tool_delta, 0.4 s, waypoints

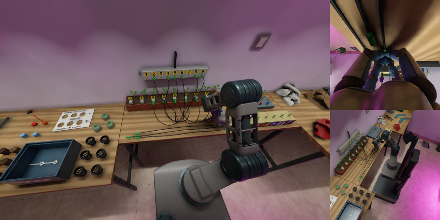R 451 695 466, 62 78 7, 47 -44 76, 1, tips 0 -12 160, 14 0 160, 0 8 158, -9 0 158. Base. Head -8 50. Camera 724, 0 77 64, 100 0 0

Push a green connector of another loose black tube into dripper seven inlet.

R496504493500500500499t500544461i442500437m500448440r553500440 B500500500
